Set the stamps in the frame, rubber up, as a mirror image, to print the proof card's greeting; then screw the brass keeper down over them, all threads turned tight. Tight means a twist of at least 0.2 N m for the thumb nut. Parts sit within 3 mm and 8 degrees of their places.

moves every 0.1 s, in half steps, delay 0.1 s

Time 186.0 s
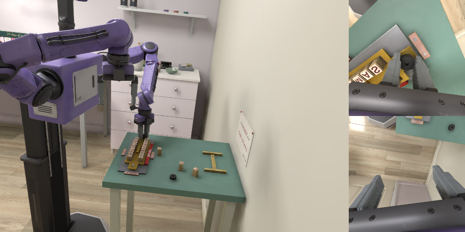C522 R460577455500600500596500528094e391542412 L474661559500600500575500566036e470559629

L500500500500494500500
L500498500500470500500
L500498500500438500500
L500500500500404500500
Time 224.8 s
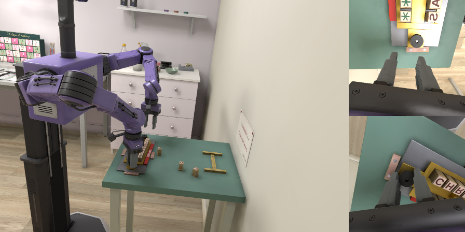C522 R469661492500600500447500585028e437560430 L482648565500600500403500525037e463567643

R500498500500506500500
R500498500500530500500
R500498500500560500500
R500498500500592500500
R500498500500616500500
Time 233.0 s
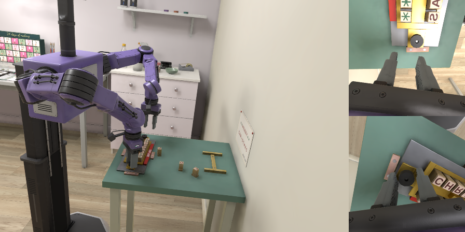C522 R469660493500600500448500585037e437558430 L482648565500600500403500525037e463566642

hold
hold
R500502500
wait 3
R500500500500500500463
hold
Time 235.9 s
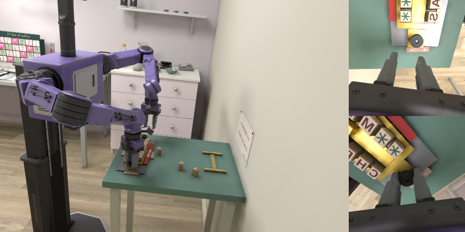C522 R469661492500600500563500422027e434574423 L482648565500600500403500525037e463566642

R498500501500634500500
R498500501500634500500
R500500500502634499500e490534492
R500500500502634499500
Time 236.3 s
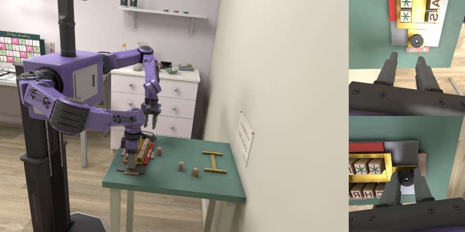C522 R469661492500600500487500401027e433579422 L482648565500600500403500525037e463566642

R500500500502632499500
R500500500502632499500
R500500500500634500500
R500500500500634500500e486540493
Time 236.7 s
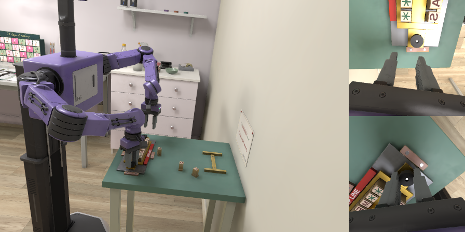C522 R469661492500600500419500441027e431585421 L482648565500600500403500525037e463567643

R500500500500634500500
R500500500500634500500
R500500500502622499500
R500500500500604500500
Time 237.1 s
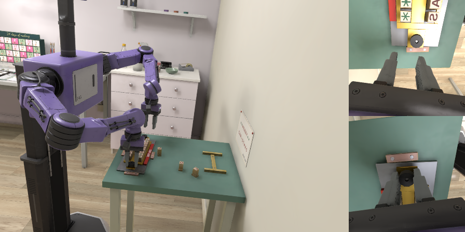C522 R469661492500600500401500515029e429591420 L482648565500600500403500525037e463566642

R500500500500566500500
R500500500500532500500
hold
hold
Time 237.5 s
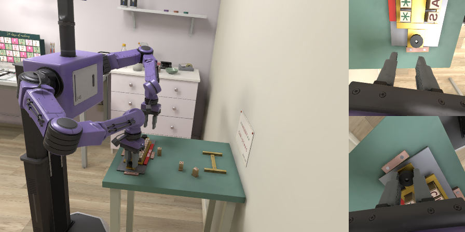C522 R469661492500600500414500551026e428593420 L482648565500600500403500525037e463566642

hold
R500500500500500500510
hold
hold
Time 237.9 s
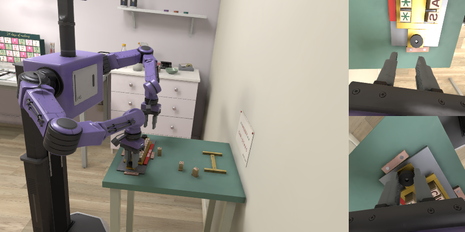C522 R469661492500600500414500552036e428593420 L482648565500600500403500525037e463566642

hold
R498500501500494500500
R498500501500470500500
R500500500500438500500
R500500500500406500500
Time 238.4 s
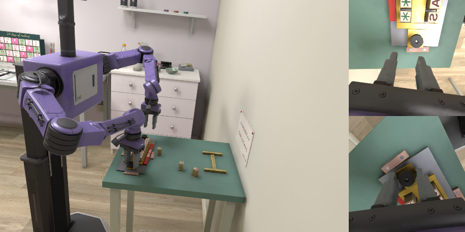C522 R469661492500600500410500543036e429592420 L482648565500600500403500525037e463566642

R500500500500384500500
R500498500500372500500
R500498500500366500500
R500500500500366500500
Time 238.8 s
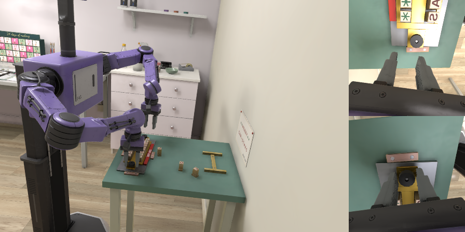C522 R469661492500600500403500475036e430586420 L482648565500600500403500525037e463566642

R500500500500366500500
R500500500500366500500
R500498500500366500500
R500500500500366500500e506476504
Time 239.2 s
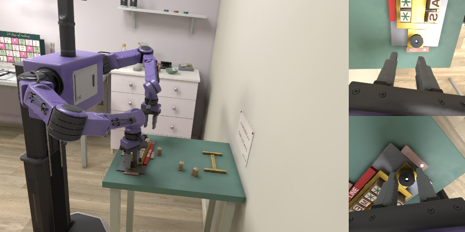C522 R469661492500600500452500412036e432580422 L482648565500600500403500525037e463566642

R500500500500366500500
R499500498500364500500
R500498500500364500500
R500500500500366500500
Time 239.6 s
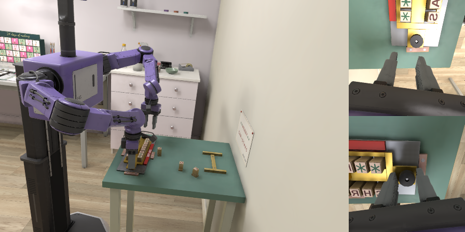C522 R469661492500600500532500405036e434575423 L482648565500600500403500525037e463566642

R500500500500366500500
R500500500500366500500
R500498500500366500500
R500500500500366500500
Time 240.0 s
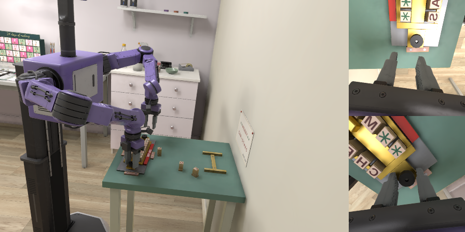C522 R469661492500600500591500458036e435570425 L482648565500600500403500525037e463566642

R500500500500366500500
R500500500500364500500e504480509
R500498500500364500500
R497500499500366500500
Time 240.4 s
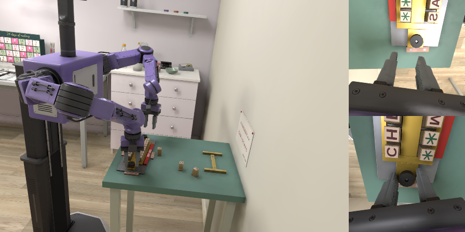C522 R469661492500600500593500538036e436566426 L482648565500600500403500525037e463567642

R500498500500368500500
R500500500498382501500
R500500500498402501500
R500500500500436500500
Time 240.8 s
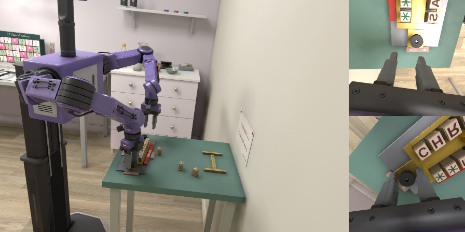C522 R469661492500600500541500591036e437562429 L482648565500600500403500525037e463567642

hold
hold
hold
hold
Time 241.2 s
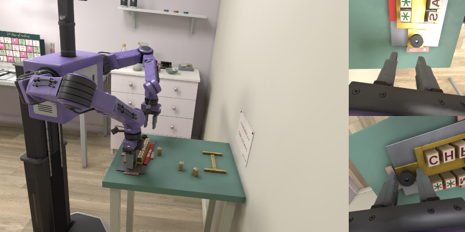C522 R469661492500600500521500598036e437561429 L482648565500600500403500525037e463567642

R500500500500500500464
hold
hold
hold
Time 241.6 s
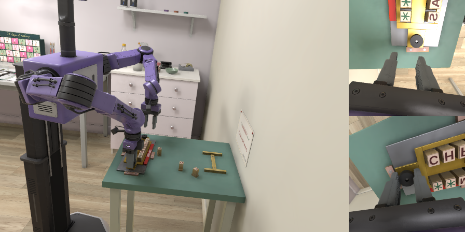C522 R469661492500600500521500598028e437561429 L482648565500600500403500525037e463567642

R500500500500506500500
R500500500500530500500
R500500500500562500500
R500500500500598500500
R500500500500620500500
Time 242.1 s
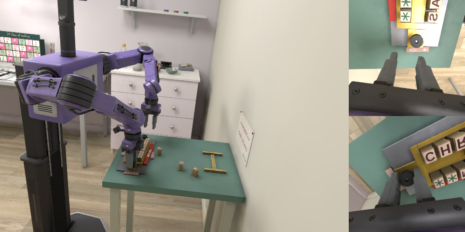C522 R469661492500600500550500587027e437563428 L482648565500600500403500525037e463567642

R500500500500630500500e496530486
R500500500500638500500
R500500500500642500500
R500500500500642500500
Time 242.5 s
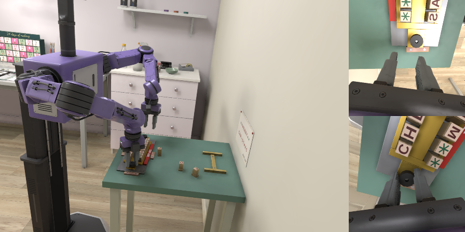C522 R469661493500600500596500527029e436567426 L482648565500600500403500525037e463566642

R500500500502642499500
R500500500502640499500
R499502498500640500500
R499502498500640500500
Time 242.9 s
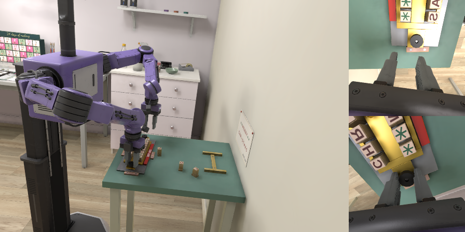C522 R469661492500600500585500447028e435572424 L482648565500600500403500525037e463566642

R498500501500640500500
R500500500500640500500
R500500500500640500500e491536491 Le500502500
R500500500500640500500
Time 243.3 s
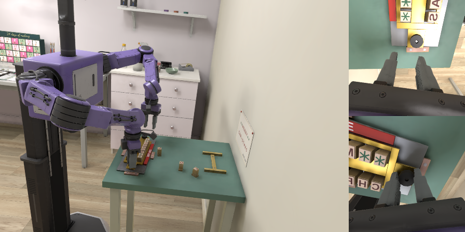C522 R469661492500600500518500402028e433577422 L482648565500600500403500525037e463566642

R500502500500640500500
R500502500500638500500
R500502500500638500500
R500502500500636500500
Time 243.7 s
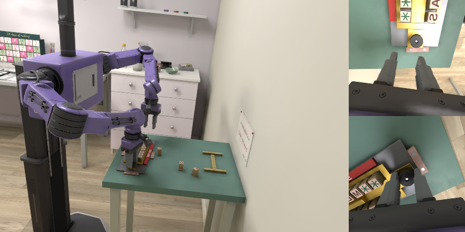C522 R469661492500600500439500421028e432582421 L482648565500600500403500525037e463566642

R500500500500622500500
R500500500500602500500
R500500500500568500500
R500500500500536500500
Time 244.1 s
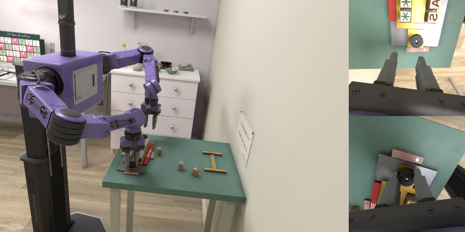C522 R469661492500600500404500471028e431586421 L482648565500600500403500525037e463566642

hold
hold
hold
R500500500500526500500
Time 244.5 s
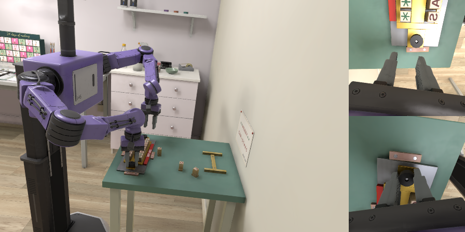C522 R469661492500600500403500476028e430587421 L482648565500600500403500525037e463566642

R500500500500552500500
R500500500500570500500
R500500500500570500500
R500500500500548500500
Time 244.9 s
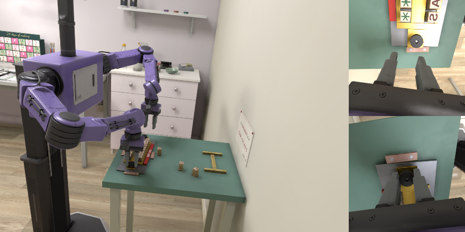C522 R469661493500600500400500509027e430589420 L482648565500600500403500525037e463566642

R500500500500528500500
hold
hold
hold
